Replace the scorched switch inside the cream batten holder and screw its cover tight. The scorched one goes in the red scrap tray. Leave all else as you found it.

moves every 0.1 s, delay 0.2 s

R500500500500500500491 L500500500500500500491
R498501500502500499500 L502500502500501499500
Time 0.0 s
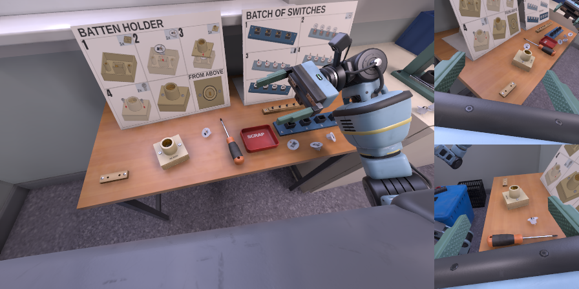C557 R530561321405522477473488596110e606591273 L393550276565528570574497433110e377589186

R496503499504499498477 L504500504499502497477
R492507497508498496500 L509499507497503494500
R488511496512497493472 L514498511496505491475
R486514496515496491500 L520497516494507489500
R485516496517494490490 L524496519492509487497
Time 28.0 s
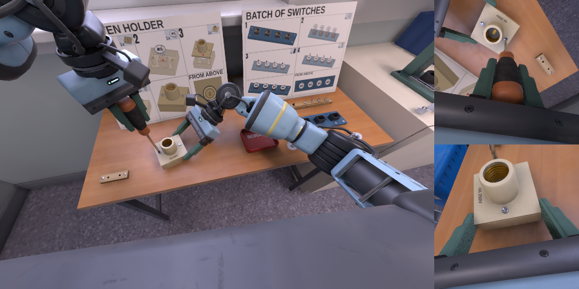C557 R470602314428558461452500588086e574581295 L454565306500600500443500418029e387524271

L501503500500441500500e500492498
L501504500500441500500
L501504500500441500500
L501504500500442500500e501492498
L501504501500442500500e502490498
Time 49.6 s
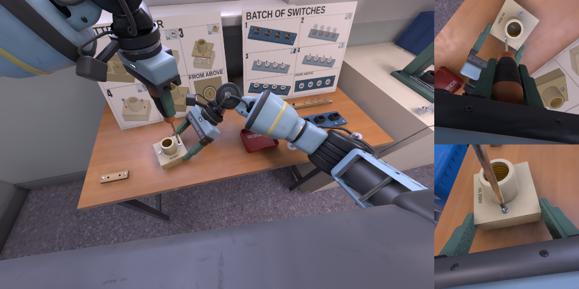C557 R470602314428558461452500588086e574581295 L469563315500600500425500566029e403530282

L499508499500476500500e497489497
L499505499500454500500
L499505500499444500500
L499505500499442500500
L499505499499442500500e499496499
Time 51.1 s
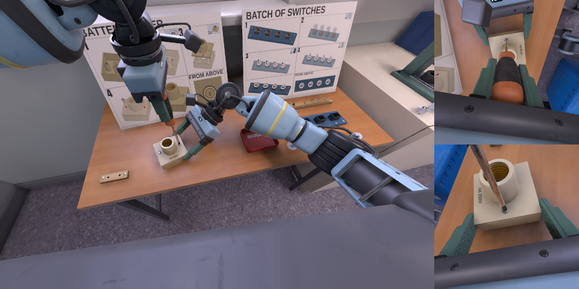C557 R470602314429558461452500588086e574581295 L469565314500600500533500406029e401519279

L501504500500441500500e499495498
L501504501500442500500e501492498
L501504501500442500500e501495499
L500505501500444500500e500500500
L500505501500446500500e500497499
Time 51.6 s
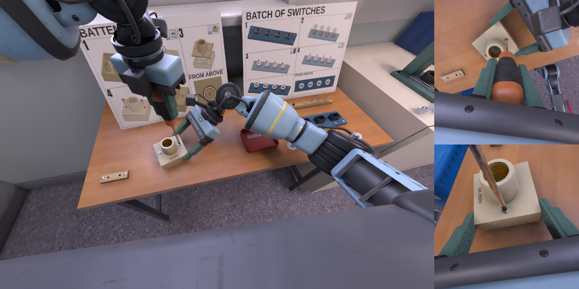C557 R470602314429558461452500588086e574581295 L469565314500600500597500475029e401515278

L500505501500445500500
L500504501500444500500
L500501501500461500500
L500496501
L500495500500516500500
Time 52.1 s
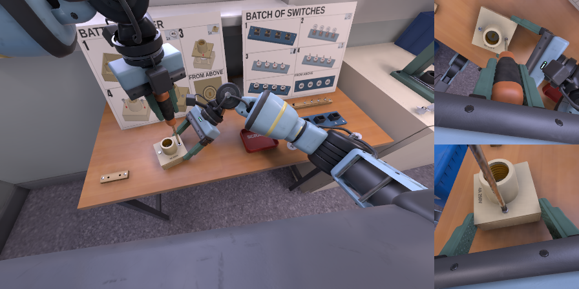C557 R470602314429558461452500588086e574581295 L469565314500600500571499571029e401512277

L500496499500542500500
L500499499500553501500e499507502
L500499500501554500500e500503501
L500500499500554500500e498503500
L499500499500556500500
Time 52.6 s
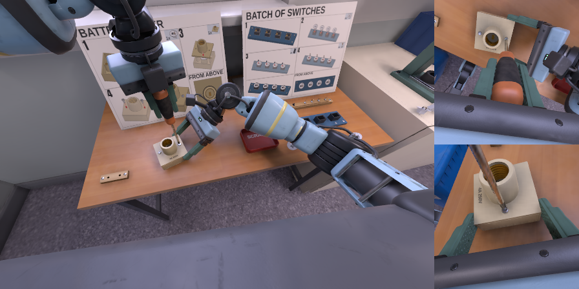C557 R470602314429558461452500588086e574581295 L469564314500600500592500540029e402513278

L499500500500557500500e498506501
L499500500500557500500
L499499500500558500500
L499500500500558499500
L499500500501558499500e498508501
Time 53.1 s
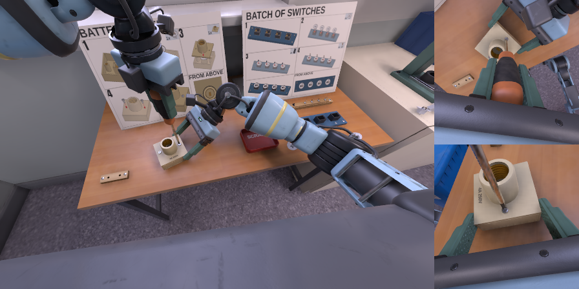C557 R470602314429558461452500588086e574581295 L469564314500600500580500441029e401516279

L500500500501558500500
L500499500500558500500
L499500501500558500500e499506501
L499500501500558500500
L500500501500558500500
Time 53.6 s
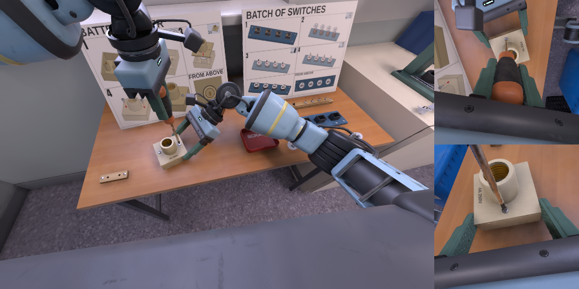C557 R470601314429558461452500588086e574580295 L468563313500600500474500404029e401521280

L501500501500558500500
L500500501501558500500e500505501
L500500501501558500500
L500499501500558500500
L501499501500558500500e503503502
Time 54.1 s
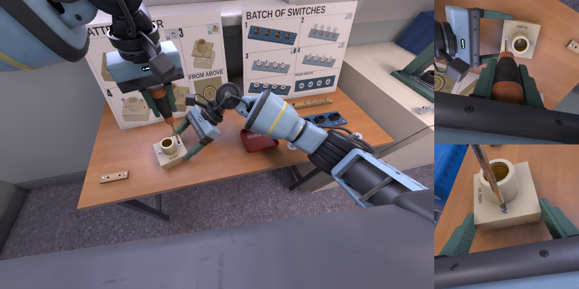C557 R470602314429558461452500588086e574581295 L468564314500600500405500468029e401525280

L501500500500557500500
L500500500501543500500
L500500500500520500500
hold
L500500500500500500500
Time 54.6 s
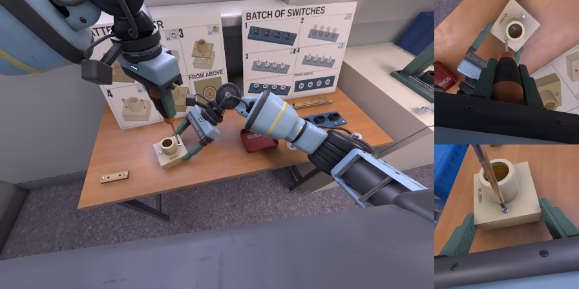C557 R470602314429558461452500588086e574581295 L469564314500600500424500565029e402528281

hold
L500503500
L501507500
L500508500500485500500
L499504500500461500500
L499504500500446500500e499496499
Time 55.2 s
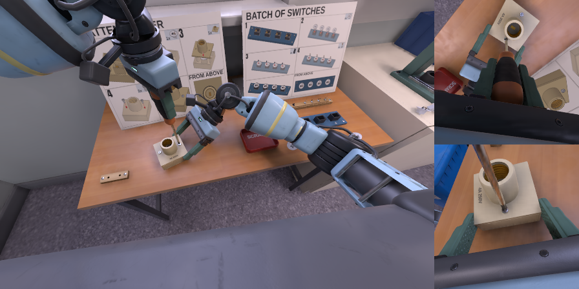C557 R470602314429558461452500588086e574581295 L469565314500600500423500564029e402529282

L499504500499442500500e498493498
L499504499499442500500
L500504499500441500500
L500504499500441500500
L500504499499441500500
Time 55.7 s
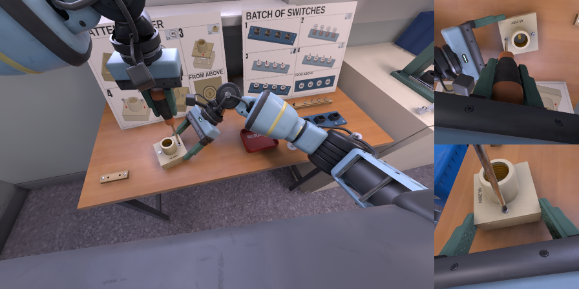C557 R470602314429558461452500588086e574581295 L468565314500600500404500471029e401525281

L500504499499441500500
L501504499500442500500e499493498
L501504499500442500500e500492498
L501504500500441500500e499494498
L501504500500441500500e501494499
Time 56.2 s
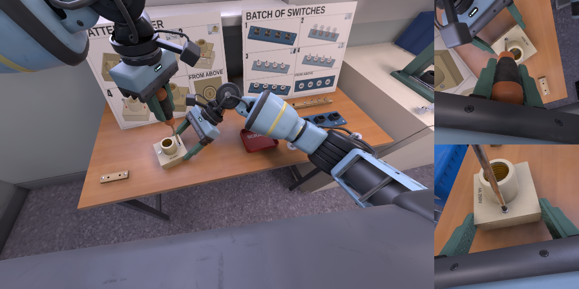C557 R470603315429558461452500588086e574581295 L468566314500600500482500402029e401523280

L501504500500442500500e501494499
L501504500500442500500e501494499
L501504500500442500500e500493498
L501504500500441500500e500493498
L501504500500441500500e500493498
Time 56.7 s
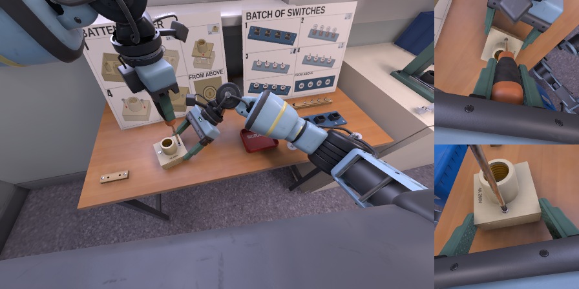C557 R470602314429558461452500588086e574581295 L469565314500600500579500438029e401518279

L501504501500442500500e501492498
L501504501500442500500
L500505501500441500500
L500505501500442500500
L500502501499457500500
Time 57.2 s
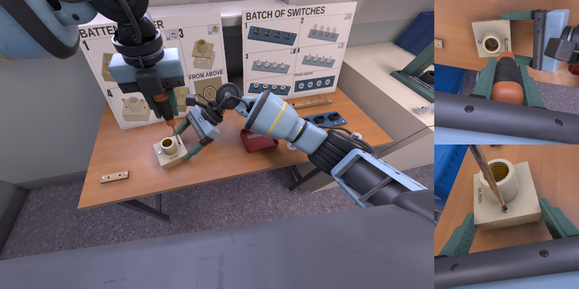C557 R470602315429558461452500588086e574581295 L469565314500600500595500531029e401514278

L500497500500480501500
L500495500500510501500
L500496499500537500500e500503501
L500499499500552500500e499507502
L500499500500557500500
